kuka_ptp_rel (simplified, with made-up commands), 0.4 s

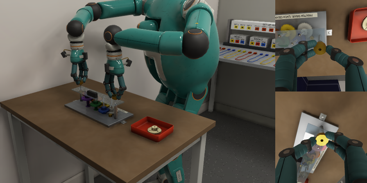R joints 95 23 -81 70 89 -81 -163, 506 26 115, -1 0 -100, -66 -75 0, 18, tips 0 -18 145, 12 16 146, -12 18 147. L joints 56 67 -45 113 -102 94 161, 417 271 117, -1 0 -100, -30 96 0, 19, tips 0 18 145, 12 -17 146, -12 -19 146. Torso joints 472. Base. Camera 741 1223 506, -38 -86 -35, -92 40 0

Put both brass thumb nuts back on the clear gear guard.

R: PTP_REL {A1 -0.56, A2 -0.33, A3 -0.22, A4 -0.37, A5 -0.45, A6 0.47, A7 -0.12}
R: GRIP(3.1)
L: PTP_REL {A1 -0.36, A2 -0.18, A3 -0.23, A4 -0.17, A5 -0.48, A6 -0.39, A7 -0.13}
L: GRIP(4.1)
L: SET_middle({middle_x 0.0, middle_y 0.2, middle_z -1.2})
